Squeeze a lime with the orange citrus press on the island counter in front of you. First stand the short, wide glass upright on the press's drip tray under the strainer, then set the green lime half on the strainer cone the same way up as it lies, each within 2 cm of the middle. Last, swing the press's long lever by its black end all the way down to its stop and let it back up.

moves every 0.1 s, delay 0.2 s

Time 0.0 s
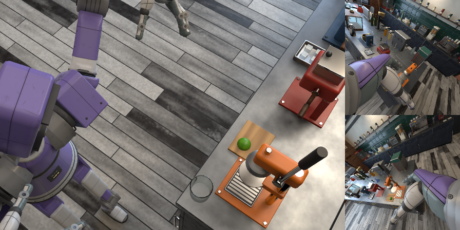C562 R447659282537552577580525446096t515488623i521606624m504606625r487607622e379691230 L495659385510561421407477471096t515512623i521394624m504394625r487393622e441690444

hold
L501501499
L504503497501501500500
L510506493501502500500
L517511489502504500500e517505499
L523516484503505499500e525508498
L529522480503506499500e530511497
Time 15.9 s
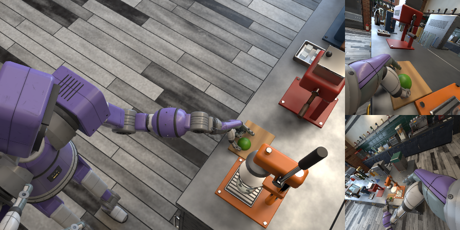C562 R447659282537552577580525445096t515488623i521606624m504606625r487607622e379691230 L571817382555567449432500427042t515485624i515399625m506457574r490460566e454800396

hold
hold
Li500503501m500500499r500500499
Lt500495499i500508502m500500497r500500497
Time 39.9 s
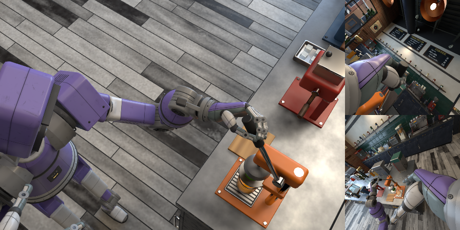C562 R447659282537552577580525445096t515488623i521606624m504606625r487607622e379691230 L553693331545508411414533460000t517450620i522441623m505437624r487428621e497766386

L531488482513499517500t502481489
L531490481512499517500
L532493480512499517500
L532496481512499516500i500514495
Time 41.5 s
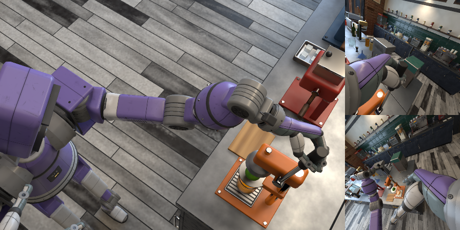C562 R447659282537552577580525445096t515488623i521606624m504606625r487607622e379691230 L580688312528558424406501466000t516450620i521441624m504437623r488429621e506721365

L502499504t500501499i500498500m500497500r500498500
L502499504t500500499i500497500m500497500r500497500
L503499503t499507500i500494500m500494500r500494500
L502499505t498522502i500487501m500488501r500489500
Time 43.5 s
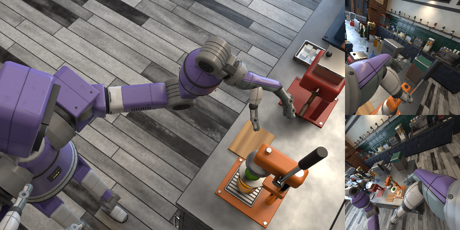C562 R447659282537552577580525445096t515488623i521606624m504606625r487607622e379691230 L564693345528559424406500466080t515501625i521405625m504406625r488405621e506735389

hold
hold
hold
hold
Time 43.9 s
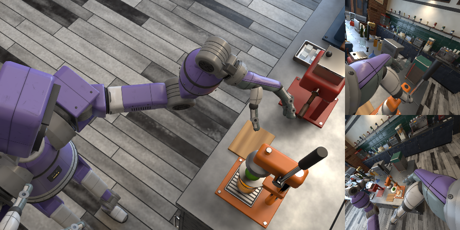C562 R447659282537552577580525445096t515488623i521606624m504606625r487607622e379691230 L564693345528559424406500466080t515501625i521405625m504406625r488405621e506735389

hold
hold
hold
hold
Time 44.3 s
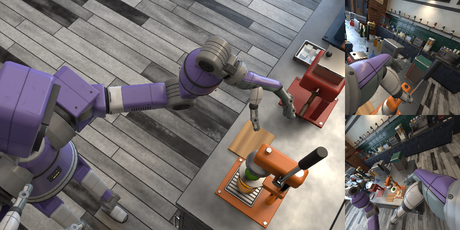C562 R447659282537552577580525445096t515488623i521606624m504606625r487607622e379691230 L564693345528559424406500466080t515501625i521405625m504406625r488405621e506735389

hold
hold
hold
hold
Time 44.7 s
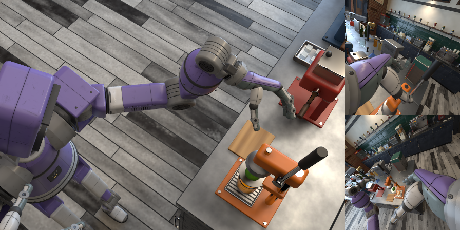C562 R447659282537552577580525445096t515488623i521606624m504606625r487607622e379691230 L564693345528559424406500466080t515501625i521405625m504406625r488405621e506735389

done
